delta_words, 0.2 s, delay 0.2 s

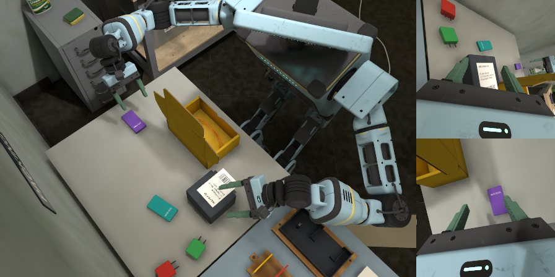R -263 1009 698, 33 86 -39, -78 1 -63, 78. L 54 971 317, -86 51 5, -26 -50 83, 74. Base. Camera 1116, 0 88 47, 100 0 0

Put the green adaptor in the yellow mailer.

R left 27 down 2 near 13 ccw 3 tipleft 1 L left 48 down 35 near 18 tipnear 2 ccw 9 tipright 15 B500500500
